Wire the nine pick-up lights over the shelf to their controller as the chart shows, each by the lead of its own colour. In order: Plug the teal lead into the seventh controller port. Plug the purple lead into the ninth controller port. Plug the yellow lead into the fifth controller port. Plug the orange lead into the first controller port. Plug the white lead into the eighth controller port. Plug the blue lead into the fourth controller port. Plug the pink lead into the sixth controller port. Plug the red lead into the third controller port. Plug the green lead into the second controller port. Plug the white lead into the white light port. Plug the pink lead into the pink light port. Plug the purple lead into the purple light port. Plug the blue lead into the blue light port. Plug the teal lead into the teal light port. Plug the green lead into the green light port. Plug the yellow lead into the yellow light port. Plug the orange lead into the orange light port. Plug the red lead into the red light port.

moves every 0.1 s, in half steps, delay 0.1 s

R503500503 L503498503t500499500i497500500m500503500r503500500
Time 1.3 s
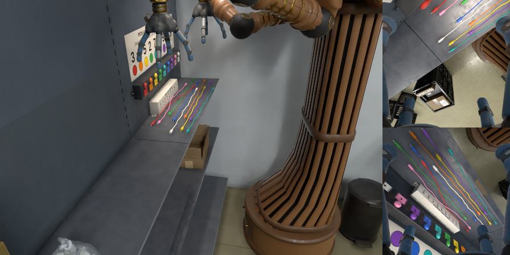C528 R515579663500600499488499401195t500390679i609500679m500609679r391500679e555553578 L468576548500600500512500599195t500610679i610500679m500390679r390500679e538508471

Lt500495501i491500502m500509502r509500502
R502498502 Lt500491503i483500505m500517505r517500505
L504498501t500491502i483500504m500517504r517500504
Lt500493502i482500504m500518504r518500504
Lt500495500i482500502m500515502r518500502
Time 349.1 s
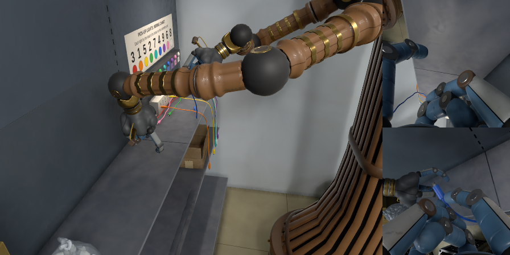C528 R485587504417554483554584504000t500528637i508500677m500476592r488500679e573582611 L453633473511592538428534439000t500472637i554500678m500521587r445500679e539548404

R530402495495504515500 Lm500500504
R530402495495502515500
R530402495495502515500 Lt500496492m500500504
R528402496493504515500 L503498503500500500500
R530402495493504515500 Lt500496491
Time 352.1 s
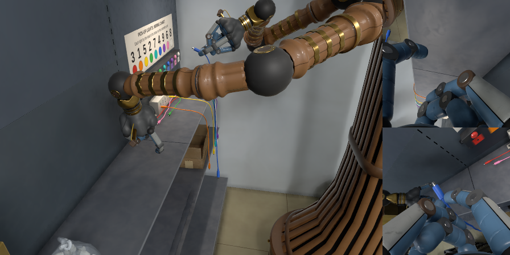C528 R507570535414550489551586495000t500528637i508500677m500476592r487500679e584584630 L453633472510592538430534437000t500472637i554500678m500521587r445500679e540548402

R517560575505508485500
R519556576503508486500
R521556580503508486500 Lt500496492
R521554582503508486500e562522537
R519552582503508486500e561520533 Lt500496491
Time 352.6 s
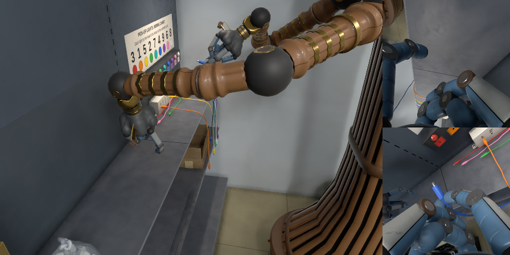C528 R512587556421561496561579493000t500527637i508500677m500476593r488500679e601591643 L453633472510592538430534437000t500472636i554500678m500521587r445500679e540548402

R518550583505510485500e557516534
R516550584506510487500
R511552581504510488500
R505554579504510488500 Lt500496492
R498554575503508490500
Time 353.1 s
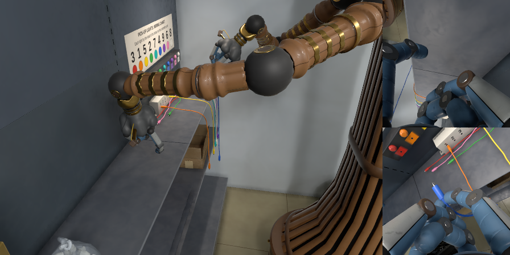C528 R516603579429570505570571490000t500527637i508500677m500476593r487500679e619596652 L453633472510592538430534437000t500472636i554500678m500521587r445500679e540548402

R492554571503508490500 Lt500496491
R487556564503508490500e529506509
R480556561504506492500e522508503
R471558555502506493500
R465560549501504496500 Lt500496492
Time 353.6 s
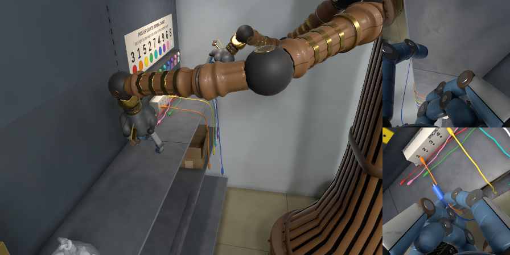C528 R512619598436576512575565487000t500528637i508500677m500476592r487500679e630598656 L453633472510592538430533437000t500472636i554500678m500521587r445500679e540548402

R456560544501504497500
R449558540501504497500 Lt500496491
R445554535501502497500
R443550530
R444546523
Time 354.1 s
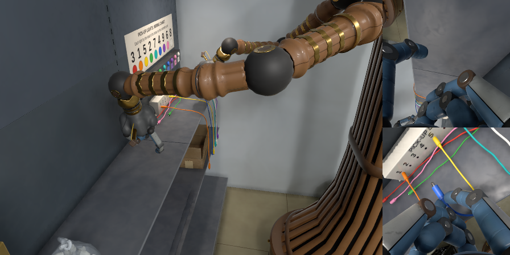C528 R498636610440578515577562485000t500527637i508500677m500476593r487500679e628598655 L453633472510592538430533437000t500472636i554500678m500521587r445500679e540548402

R447540517501502502500 Lt500496492
R450534514
R451530512501500502500 Lt500496491
R457526509
R462520507e470500481
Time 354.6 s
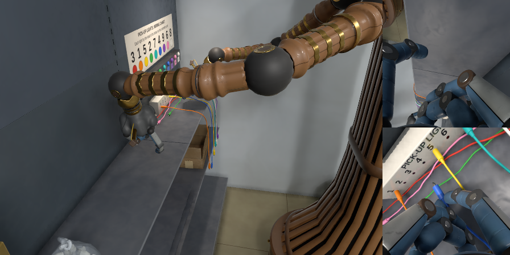C528 R483647615440579515577562485000t500527637i508500677m500476593r487500679e619597652 L453633472510592538430533437000t500472636i554500678m500521587r445500679e540548402

R469514507
R474512505 Lt500496492
R481508505
R485504506 Lt500496491
R491500503
